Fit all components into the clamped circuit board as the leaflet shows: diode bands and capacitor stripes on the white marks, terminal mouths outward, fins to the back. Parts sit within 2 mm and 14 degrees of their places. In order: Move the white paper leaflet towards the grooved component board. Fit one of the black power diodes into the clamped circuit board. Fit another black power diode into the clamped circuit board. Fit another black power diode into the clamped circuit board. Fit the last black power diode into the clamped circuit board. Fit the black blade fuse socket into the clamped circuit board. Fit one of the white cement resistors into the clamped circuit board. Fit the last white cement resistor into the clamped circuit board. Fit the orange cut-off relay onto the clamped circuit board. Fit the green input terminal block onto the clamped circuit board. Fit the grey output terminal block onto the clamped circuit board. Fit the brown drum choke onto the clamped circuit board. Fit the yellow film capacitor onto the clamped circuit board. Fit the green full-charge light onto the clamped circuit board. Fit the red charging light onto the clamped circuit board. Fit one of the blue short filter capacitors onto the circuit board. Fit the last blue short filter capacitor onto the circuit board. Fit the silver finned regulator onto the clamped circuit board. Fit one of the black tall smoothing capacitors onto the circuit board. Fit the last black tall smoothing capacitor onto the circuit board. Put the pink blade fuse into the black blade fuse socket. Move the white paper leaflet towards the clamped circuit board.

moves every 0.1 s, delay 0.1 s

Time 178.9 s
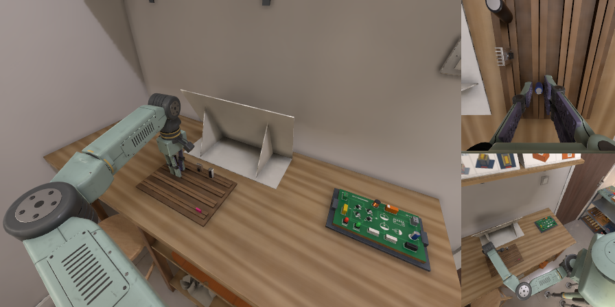C538 R454620385500600500448500415018e429568299

hold
hold
hold
hold
hold
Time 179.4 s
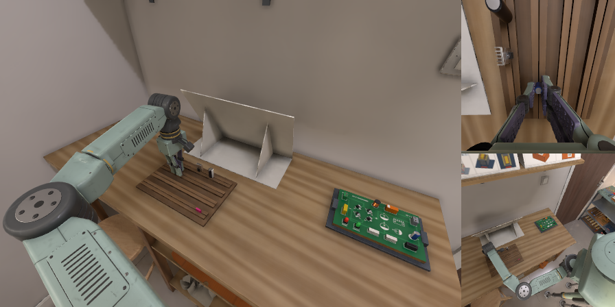C538 R454620385500600500448500415011e429568299

hold
R500489500
R502479498500499500500
R514474491500492500500
R527476481500483500500
R538483474500476500500
